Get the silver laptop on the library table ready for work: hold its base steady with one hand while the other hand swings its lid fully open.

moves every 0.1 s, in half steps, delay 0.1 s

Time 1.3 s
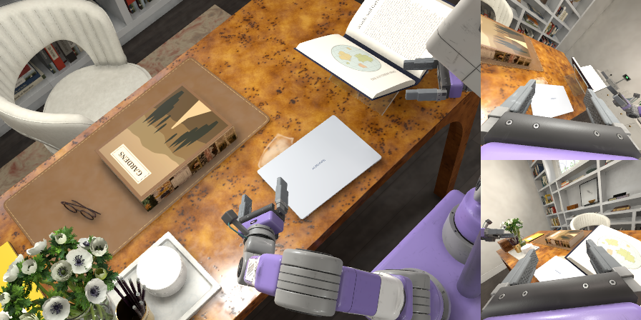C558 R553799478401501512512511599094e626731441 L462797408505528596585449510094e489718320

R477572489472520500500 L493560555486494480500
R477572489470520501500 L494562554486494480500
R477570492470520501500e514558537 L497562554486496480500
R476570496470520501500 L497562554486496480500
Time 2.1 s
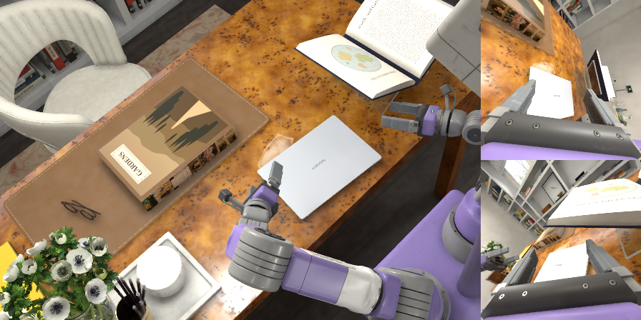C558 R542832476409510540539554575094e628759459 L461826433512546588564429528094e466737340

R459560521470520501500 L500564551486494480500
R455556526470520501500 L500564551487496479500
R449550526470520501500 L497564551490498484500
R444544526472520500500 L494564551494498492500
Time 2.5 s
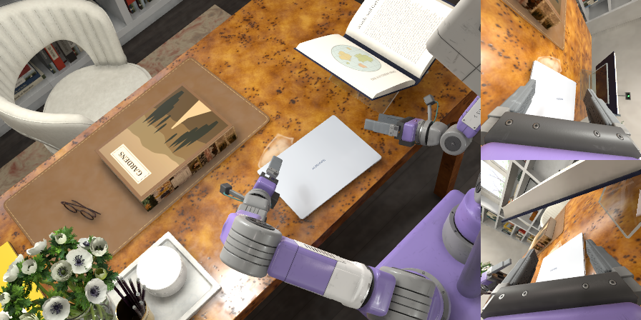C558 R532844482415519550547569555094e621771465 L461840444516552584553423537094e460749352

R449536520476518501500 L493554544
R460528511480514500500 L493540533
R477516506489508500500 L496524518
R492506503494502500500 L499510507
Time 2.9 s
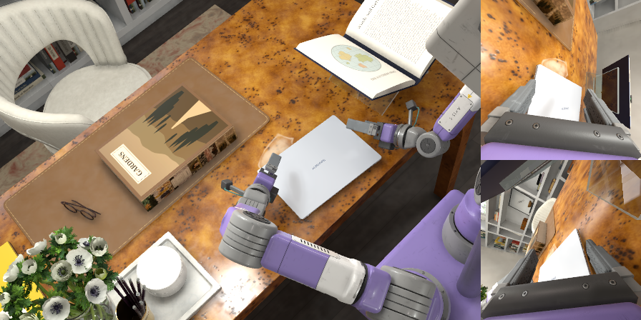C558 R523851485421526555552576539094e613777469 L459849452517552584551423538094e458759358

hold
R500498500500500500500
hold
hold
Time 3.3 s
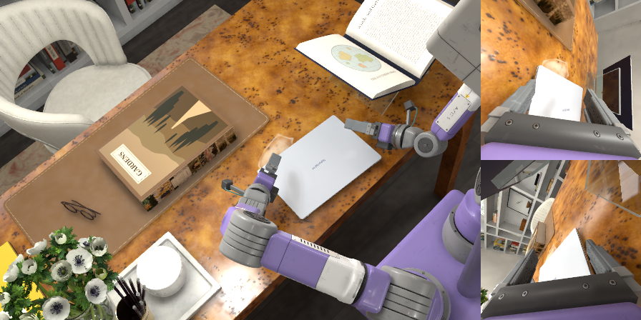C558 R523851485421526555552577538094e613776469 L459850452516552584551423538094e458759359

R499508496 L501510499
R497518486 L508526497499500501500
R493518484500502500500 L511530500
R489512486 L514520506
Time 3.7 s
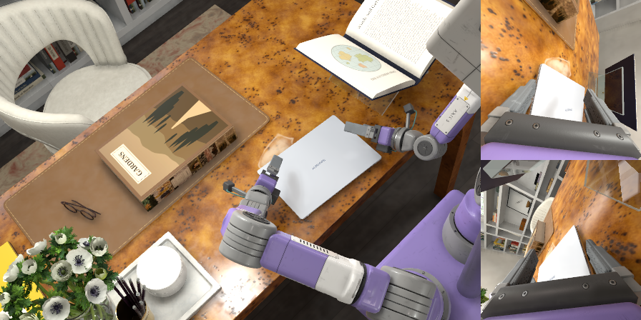C558 R522853483421526555552577538094e612780469 L461854451516553583552424539094e458762360

R486508489 L514508508
R487504490 L516502510
R484500487 L511500506
R480500483 L504500501
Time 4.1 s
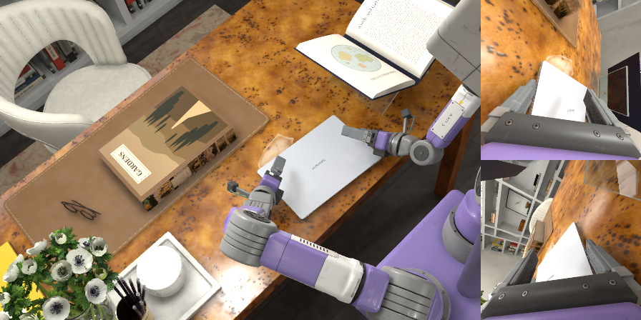C558 R521854481422526557553576538094e610782470 L462855452515554583553425539094e458762361

R472500475 L496500493
R466498469 L489498486
R466498469 L489498486
R467496473 L490498487
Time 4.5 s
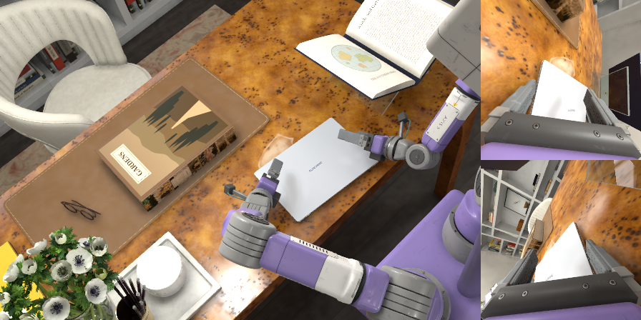C558 R517855478423527558555575538094e606784471 L459855449515554583553425540094e457762358

R480496483 L491498489
R494496494 L489496489
R493492516499498507500e516502499 L484496496
R479490541501502507500 L476498504
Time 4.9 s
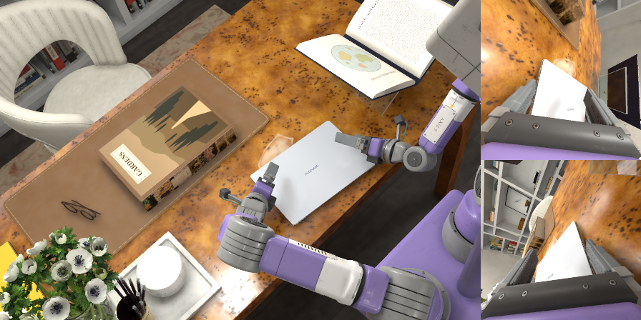C558 R516854477422527556553576538094e605784471 L456855447516553583552424539094e457762357

R466496554501504504500 L477500514
R459500558503504503500 L477500520
R462500555504504501500 L482498521
R470500550503504503500 L486498520
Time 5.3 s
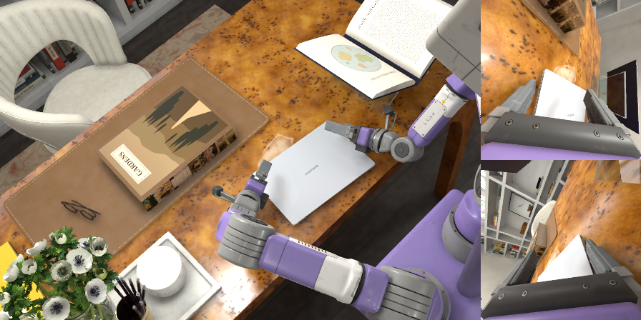C558 R507853490423523559552576539094e601785471 L451854451516553583552424538094e457763360

R480506534 L490504516
R490514518500502500500 L493512510
R496514507 L497514506
hold
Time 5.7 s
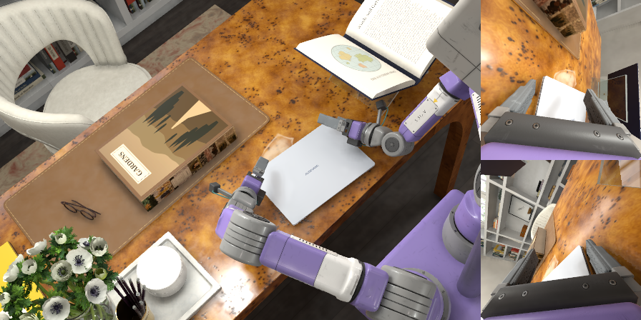C558 R505855495423522560552577538094e599787472 L450856453516553583552424538094e457765362

hold
R497502500500502500500 L504502510500502500500
R493500499 L507500518500504500500
R490500496 L510500521
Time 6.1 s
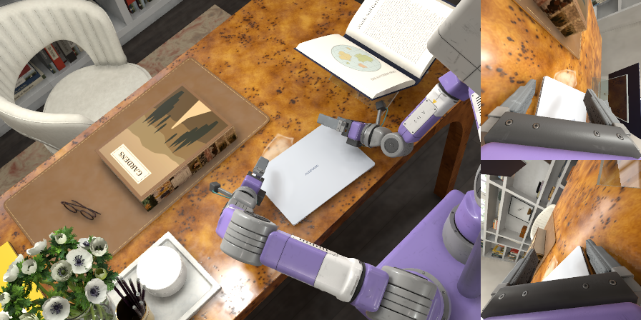C558 R504855495424522561552576538094e598787472 L451856455517553583553424538094e458766363

R489500494 L509498511
R493496496 L509496506
R494494494499500501500 L507492504
R493490493 L507490504
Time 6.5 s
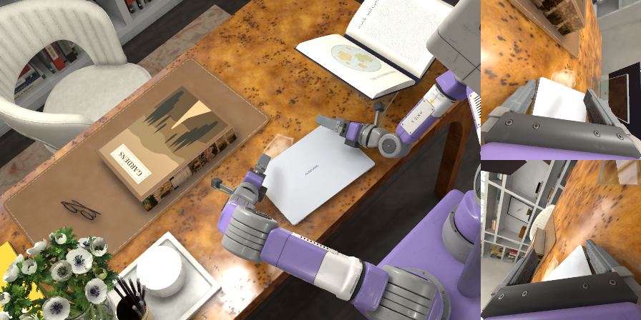C558 R503855494425522562553576538094e597787472 L451856456517554583553424538094e458765364

R491488492 L509490506
R487490490499498504500 L513488510504502496500
R483490486496498507500 L520488514507502493500
R477490480494496509500 L526488520508502491500
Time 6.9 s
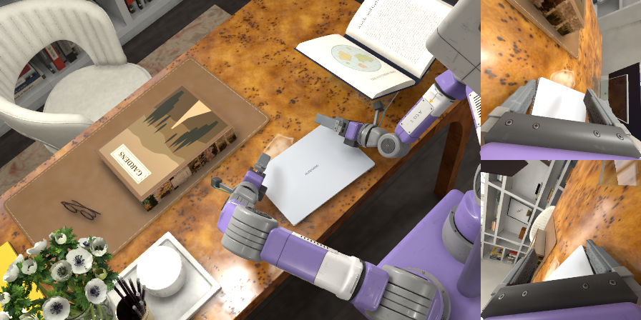C558 R503854494425522563553576537094e597787472 L451855456517554583553424539094e458764364

R473490476493494510500 L531488523508502489500
R470488473493494513500 L535486524511504486500
R470488473492494514500 L535486524513504484500
R469484472490492516500 L540482525514506483500
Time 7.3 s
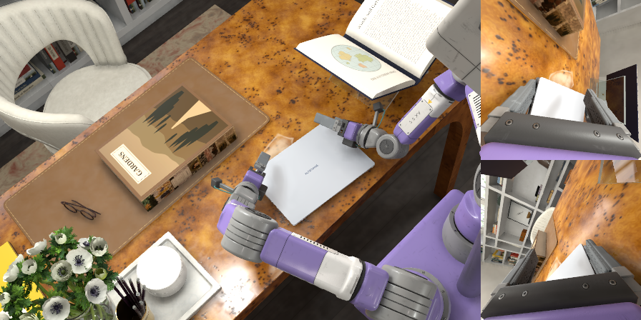C558 R502853494426521564552578534094e596788472 L451854456517552584550422538094e458765363

R467482470489490517500 L541480527516506482500
hold
hold
hold
R474488475487490518500 L541484524521512484500
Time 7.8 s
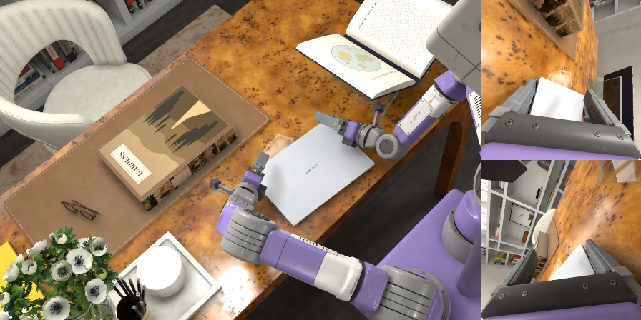C558 R502853494426520564551580533094e597788472 L451854456517551584549421538094e458765363

R482488479485490524500 L540482517530518484500
R486492483483490526500 L541484515532520487500
R489494486483490523500 L541486515531520494500
R497496492487492518500 L531490508527516501500
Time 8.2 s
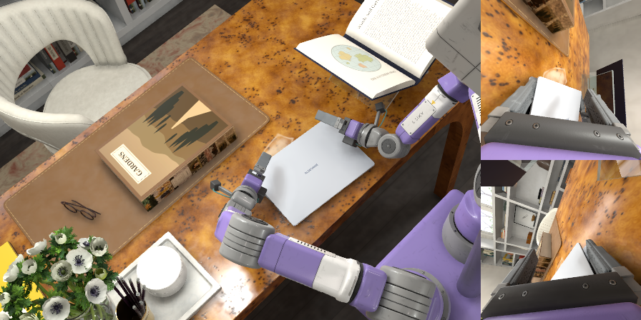C558 R503852494424518563544585529094e599790472 L453852456525541588550417525094e456769362

R494498492489494517500 L534492511523512503500
R490500490490494513500 L537492517516510501500
R487502487492494511500 L535492521510506496500
R484504484 L530492524501502484500
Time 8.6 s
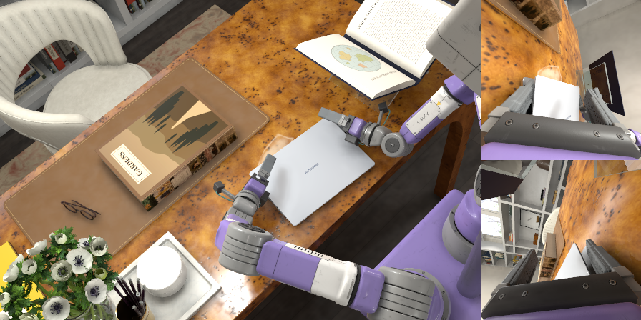C558 R504851495422515561537589526094e603792471 L456852456528533590555418512094e455774360

R480504483493494507500 L523492525494498475500
R479504482 L518492527493496473500
R479504482 L521494530491494475500
R477504480 L527494530493494479500
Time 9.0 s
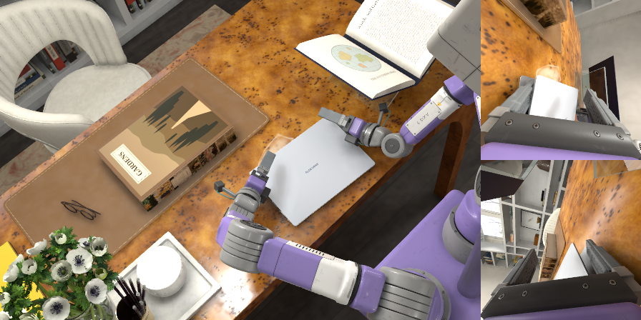C558 R504851495423514562537589526094e602792471 L456852458527535590544413521094e456772362

R476504479 L534494531496494484500
R474504477 L537494531499498487500
R473504476 L538494532500502489500
L537494531501502487500
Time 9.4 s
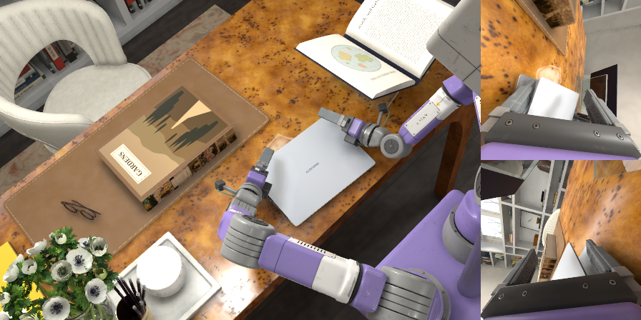C558 R504851495423514562538589526094e602792471 L456852460524540588539412529094e457770363

R476506476 L534494528503502489500
R480508480492490509500 L521492515506502491500
R486510483 L504492501507502496500
R489512486492494509500 L482490487507502499500
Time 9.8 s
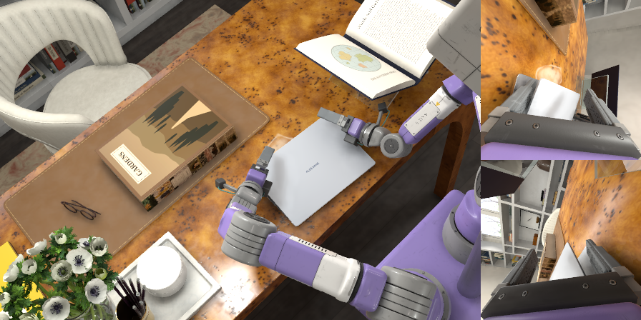C558 R503851495422514561538589527094e602792471 L457852460525540588538412529094e457770363

R493512490 L460488475503500500500
L445486465
L448492462497498497460
L457500466490494490460
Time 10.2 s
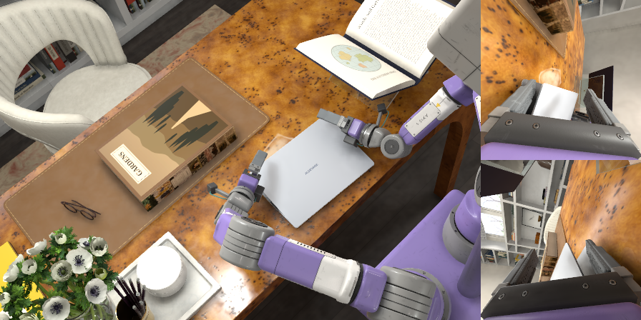C558 R503852494421513560535590527093e602793471 L450850455526538589538412527094e456769361

R496510493 L469506469483488483460
L474510472480484480500
L476512473480484480460
L486508483487492487460
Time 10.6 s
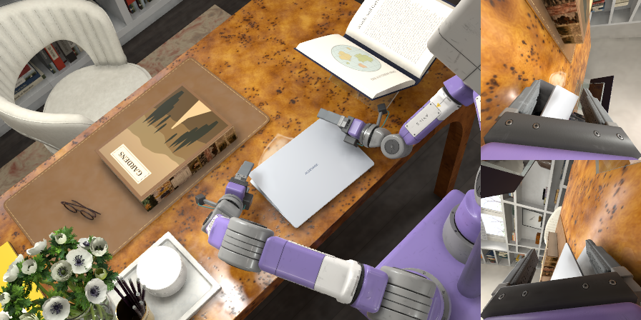C558 R503852494421513560535590526093e602793471 L442851447523546586524412541064e456765359

L494502494496498496460
L497500500500500500460
L499502501500500500460
L500502500500500500460
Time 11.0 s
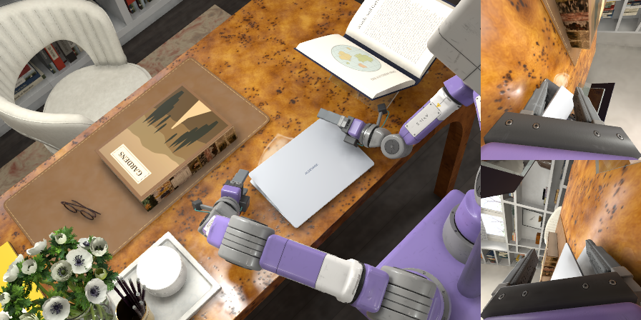C558 R503852494421513560534590526093e602793471 L441851446523548585520413544036e456765359

L500502500500500500471
hold
L499500501
hold
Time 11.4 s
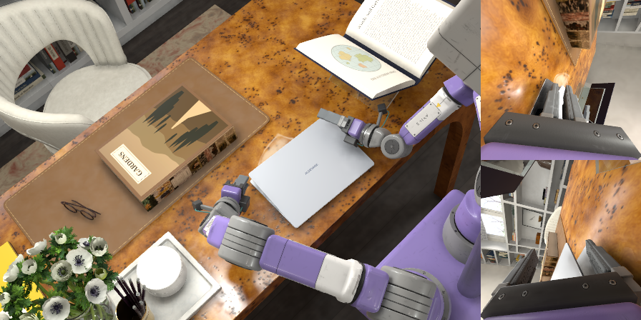C558 R503852494421513560534590526093e602793471 L441851446523548585520413544000e456765359

hold
hold
L499502501
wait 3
L507528482500494500500
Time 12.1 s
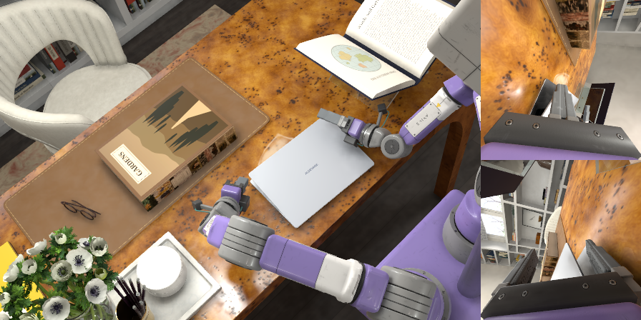C558 R503852494421513560534590526093e602793471 L441851446523548585520413544000e456765359

L515552467500490500500
L515554476
L513542499500498500500
L520526517
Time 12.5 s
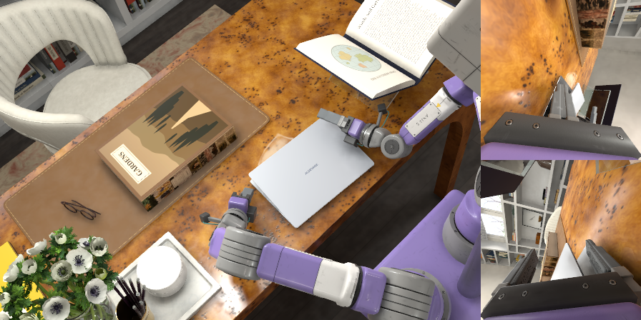C558 R503852494421513560534590526093e602793471 L444861442519548586518413545000e454771356

L527512524
L528504523
L523504517
L514506511
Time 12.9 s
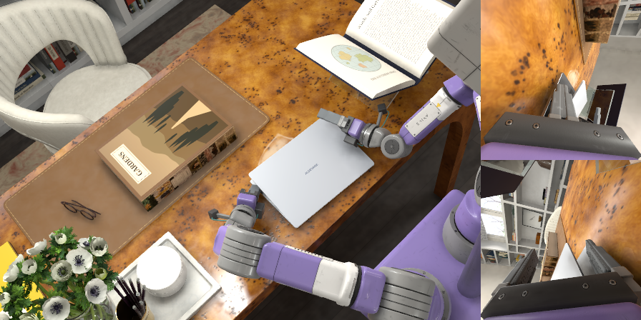C558 R503852494421513560534590526093e602793471 L449863446519548586518413545000e454772357

L507508507500500500518
L507510507503500497500
R496508493494496500500 L507508507506500494500
R496500496497492497500 L507506510508500489500
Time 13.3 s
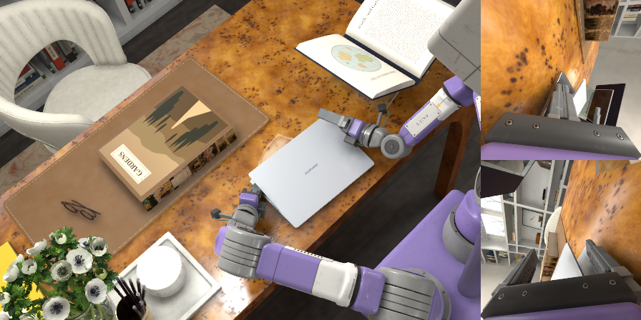C558 R503852494421513560535590526094e602793471 L450863447519544588516411542004e454774357

R500492497499488493500 L509506511508498486500
R520490486501490493500 L509510511506498489500
R541496470504496493500e533486496 L509514508500498494540
R551504452506500491500 L507514504497500497540
